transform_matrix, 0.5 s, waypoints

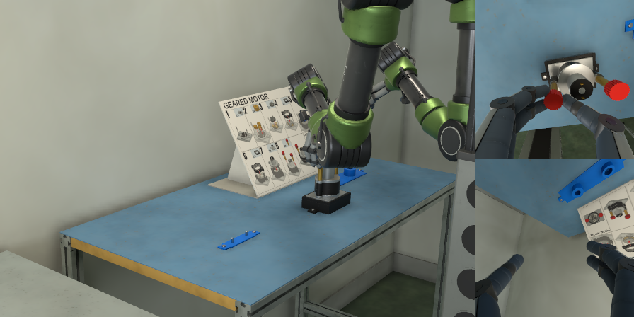R 411 -499 262, 56 -47 -68, 60 80 -7, 89, tips 0 -54 145, 12 53 147, -12 53 147. L 422 -160 138, 0 1 -100, -23 -97 -1, 15, tips 0 17 144, 12 -15 146, -12 -16 146. Base. Camera -541 1368 646, 61 -74 -27, -77 -64 1
right matrix: -0.576 0.596 0.559 0.411 0.367 0.800 -0.474 -0.499 -0.730 -0.068 -0.680 0.262; gripper: 0.089; thumb: 0.000 -0.054 0.145; index: 0.012 0.053 0.147; middle: -0.012 0.053 0.147
left matrix: 0.973 -0.231 0.001 0.422 -0.231 -0.973 0.009 -0.160 -0.001 -0.009 -1.000 0.138; gripper: 0.015; thumb: 0.000 0.017 0.144; index: 0.012 -0.015 0.146; middle: -0.012 -0.016 0.146
base: 0.000 0.000 0.000

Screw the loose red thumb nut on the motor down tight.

right matrix: -0.579 0.596 0.557 0.411 0.368 0.800 -0.474 -0.500 -0.728 -0.069 -0.682 0.262; gripper: 0.090; middle: -0.012 0.054 0.147
left matrix: 0.582 -0.813 -0.003 0.422 -0.813 -0.583 0.004 -0.160 -0.005 0.000 -1.000 0.140; gripper: 0.014; thumb: 0.000 0.018 0.144; index: 0.012 -0.016 0.146
